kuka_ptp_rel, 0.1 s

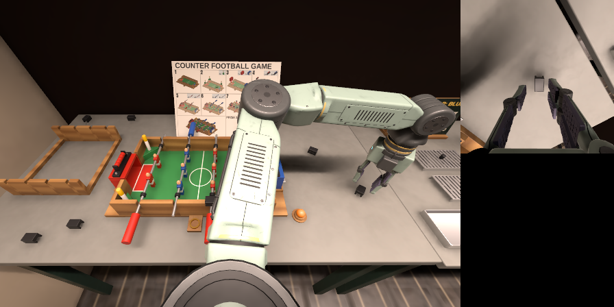R joints 5 105 95 89 75 85 -55, 587 -425 60, 0 0 -100, -61 -79 0, 40. Torso joints 618. Base. Head 0 46. Camera 236 0 548, 69 0 -72, 0 -100 0

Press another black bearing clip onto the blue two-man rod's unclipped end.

PTP_REL {A1 0.08, A2 -0.34, A3 0.35, A4 0.22, A5 0.34, A6 -0.41, A7 -0.23}
